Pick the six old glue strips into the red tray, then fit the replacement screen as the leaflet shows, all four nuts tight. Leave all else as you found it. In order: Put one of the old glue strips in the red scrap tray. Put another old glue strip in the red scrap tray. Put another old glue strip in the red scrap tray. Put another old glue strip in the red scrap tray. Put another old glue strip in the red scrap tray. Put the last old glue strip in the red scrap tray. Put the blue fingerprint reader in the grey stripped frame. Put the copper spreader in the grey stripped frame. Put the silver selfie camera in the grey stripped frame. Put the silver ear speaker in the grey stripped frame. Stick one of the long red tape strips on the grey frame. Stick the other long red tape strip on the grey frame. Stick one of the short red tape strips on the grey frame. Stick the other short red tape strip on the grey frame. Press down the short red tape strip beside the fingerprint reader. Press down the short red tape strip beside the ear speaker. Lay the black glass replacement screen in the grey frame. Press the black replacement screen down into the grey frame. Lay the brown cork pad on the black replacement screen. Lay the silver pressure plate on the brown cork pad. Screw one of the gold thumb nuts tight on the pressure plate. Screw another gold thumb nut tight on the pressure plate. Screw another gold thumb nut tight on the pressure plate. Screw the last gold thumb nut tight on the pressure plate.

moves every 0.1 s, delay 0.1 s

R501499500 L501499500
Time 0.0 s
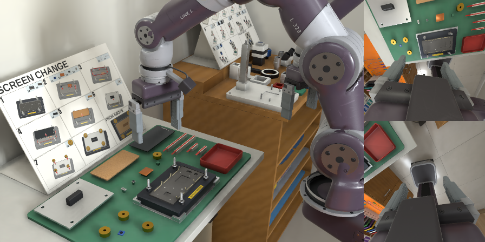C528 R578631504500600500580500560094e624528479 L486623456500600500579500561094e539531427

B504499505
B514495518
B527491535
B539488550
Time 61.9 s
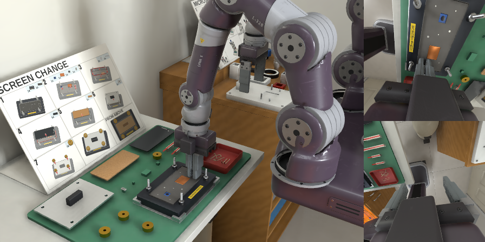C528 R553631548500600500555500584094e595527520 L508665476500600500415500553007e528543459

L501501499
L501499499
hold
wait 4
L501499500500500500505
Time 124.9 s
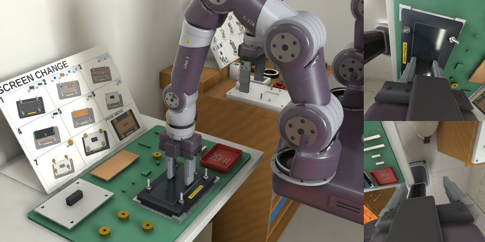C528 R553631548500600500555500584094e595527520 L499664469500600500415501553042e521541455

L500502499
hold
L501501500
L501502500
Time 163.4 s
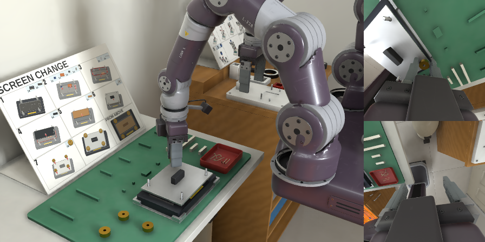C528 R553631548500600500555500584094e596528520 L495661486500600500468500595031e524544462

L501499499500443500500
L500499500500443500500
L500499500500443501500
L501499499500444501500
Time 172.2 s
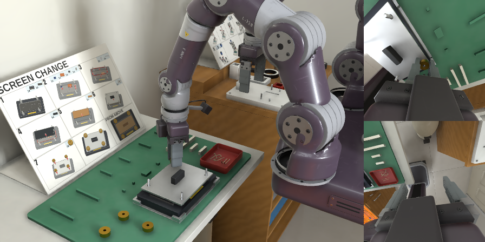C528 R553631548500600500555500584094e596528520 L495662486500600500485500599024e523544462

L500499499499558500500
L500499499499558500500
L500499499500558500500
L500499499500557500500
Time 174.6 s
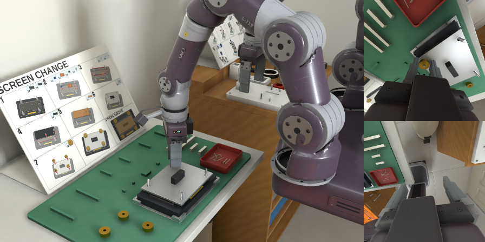C528 R553631548500600500555500584094e596528520 L495662486500600500527500404031e523544462

L501499499500443500500
L501499499500443500500
L501499499500442500500
L501499499500443501500
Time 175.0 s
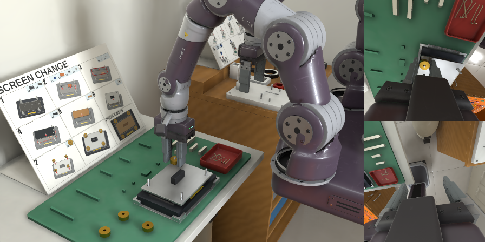C528 R553631548500600500555500584094e597528520 L495662486500600500591500459031e523544462

L501499499500443501500
L501499500500443500500
L501499500500443500500
L501500499500443500500
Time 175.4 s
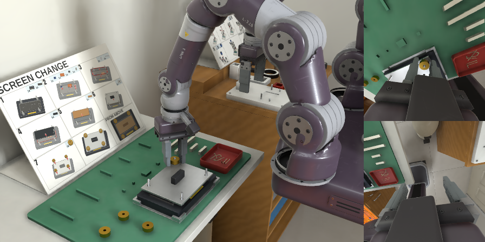C528 R553631548500600500555500584094e596528520 L495662486500600499589500545031e523544462

L501500499501443500500
L501499499501443500500
L501499499500443500500
L501499500500443500500
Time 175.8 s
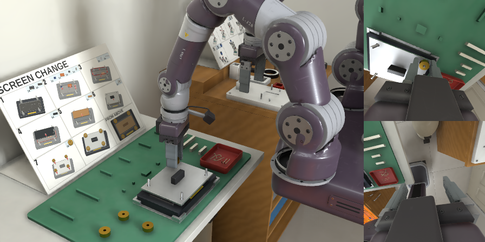C528 R553631548500600500555500584094e597528520 L495662486500600500522500598031e523544462

L501499500500444500500
L501499499500444501500
L500499499500443501500
L501499499501443500500
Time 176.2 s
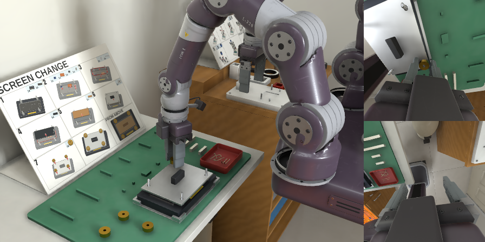C528 R553631548500600500555500584094e596528520 L495662486500600499439501580031e523544462

L501499500501443500500
L500499500500443500500
L500499500500443500500
L501499499500443501500
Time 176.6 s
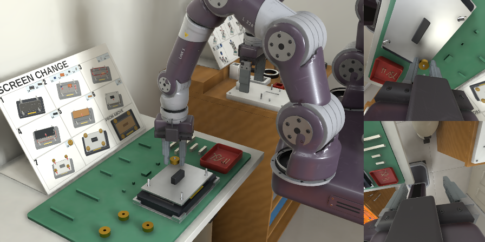C528 R553631548500600500555500584094e596528520 L495662486501600500400501504031e523545462

L501499499500447501483
L501499499500467500500
L500499500500489500500
hold
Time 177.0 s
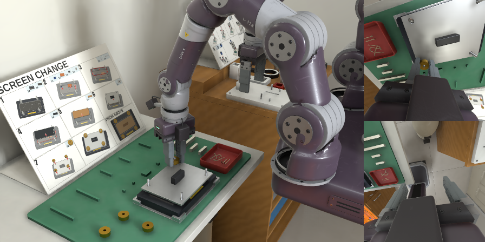C528 R553631548500600500555500584094e597528520 L495662486500600500417500445024e523544462

hold
hold
L500499500500523500500
L500499500500547500500
L501500500500555500500
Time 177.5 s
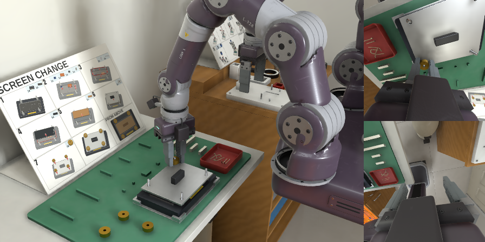C528 R553631548500600500554500584094e596528520 L495662486500600499410500457024e523545462

L501500500500555500500
L501500500500555500500
L501500500500555500500
L501500500500554499500
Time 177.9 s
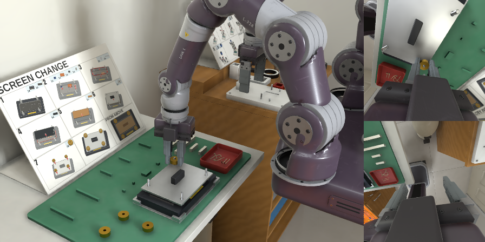C528 R553631548500600500554500584094e596528520 L495662486500600499408500539024e524544462

L501500500500554499500
L501500500500555500500
L501500499500555500500
L501500499500555500500
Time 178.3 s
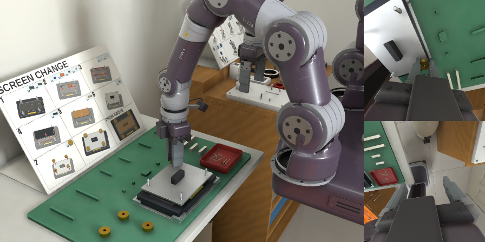C528 R553631548500600500555500584094e596528520 L495662486500600500468500595024e523544462

L501500499500554500500
L501500499500554500500
L501500499499555500500
L501500499499555500500
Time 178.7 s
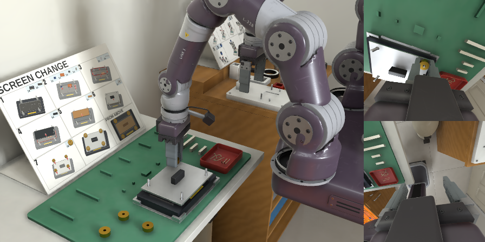C528 R553631548500600500555500584094e596528520 L495662486500600500549500587024e523544462

L501500499500555500500
L501500499500554500500
L501500499500554500500
L501500499499555500500
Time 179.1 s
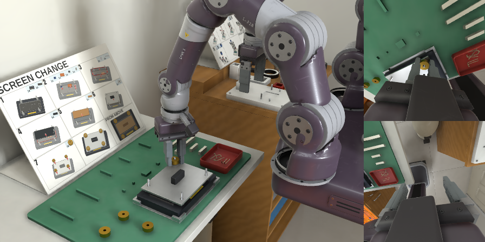C528 R553631548500600500555500584094e596528520 L495662486500600500598500521023e523545462

L501500499499555500500
L501500499500555500500
L501500499500554500500
L501500499500549500500
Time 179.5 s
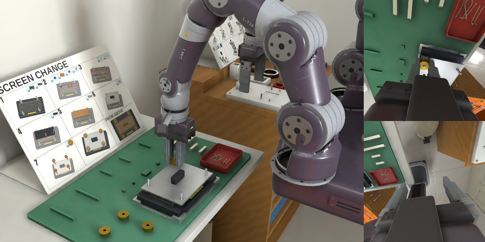C528 R553631548500600500554500584094e596528520 L495662486500600500581500442023e523545462

L500500499500543500500
L500500499500532500500
L501500500500521500500
L501500500500516500500
